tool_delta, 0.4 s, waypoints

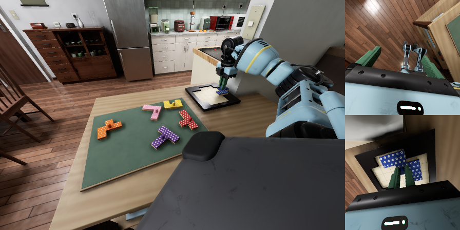R 286 322 606, 7 100 2, 27 0 -96, 14. L -313 104 -165, 0 100 0, 57 0 82, 110. Base. Head -55 42. Camera 391, 0 67 74, 100 0 0

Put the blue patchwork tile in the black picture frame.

R498500510500500500486 L500500500 B500500500
